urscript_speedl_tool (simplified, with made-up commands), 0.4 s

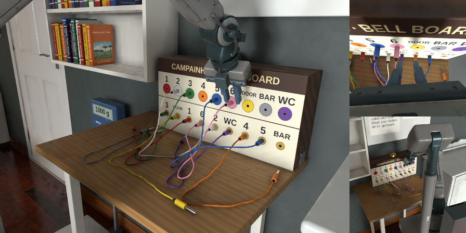R 165 203 765, 29 85 45, 83 1 -56, 24. Camera 394, 0 32 95, 100 -1 0

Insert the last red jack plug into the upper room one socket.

speedl(in_tool([0.007, -0.236, -0.015, 0.27, 0.08, -0.35]), a=5)
rq_move(199)
